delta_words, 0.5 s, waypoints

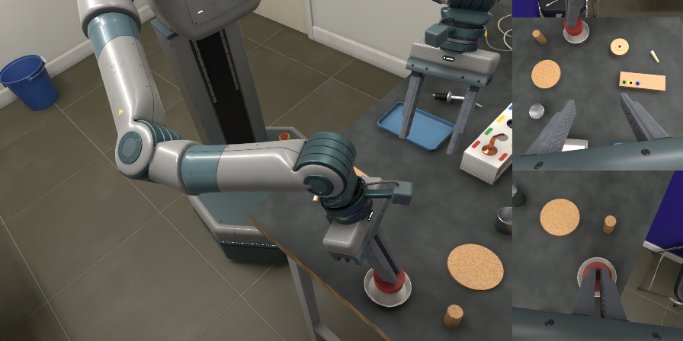R 93 683 331, 33 93 -18, -50 1 -86, 8. L 200 604 544, -24 91 -33, -79 0 61, 76. Camera 753, -15 75 65, 98 19 0

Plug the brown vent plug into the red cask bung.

R left 1 down 25 tipnear 1 close 8 L right 0
